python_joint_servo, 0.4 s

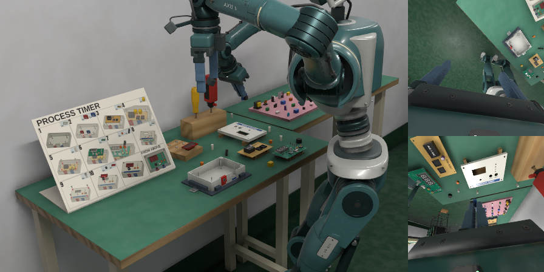R joints 102 45 -112 112 96 -104 6, 365 -269 203, -25 -43 -86, 86 -50 0, 6. L joints 1 121 25 113 129 -99 32, 321 345 438, 0 0 -100, 0 -100 0, 110. Torso joints 445. Base. Camera -17 1566 818, 26 -89 -38, -96 -26 -4
right.servo_j([1.785, 0.778, -1.957, 1.960, 1.678, -1.822, 0.102])
right.gripper.move(0.006)
left.servo_j([0.022, 2.117, 0.433, 1.966, 2.255, -1.721, 0.566])
left.gripper.move(0.110)
torso.move(0.445)
base.move(0.000, 0.000, 0.000)

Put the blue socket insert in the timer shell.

right.servo_j([1.753, 0.610, -1.982, 2.133, 1.453, -1.755, -0.170])
right.gripper.move(0.000)
left.servo_j([0.023, 2.114, 0.431, 1.969, 2.253, -1.719, 0.567])
torso.move(0.447)
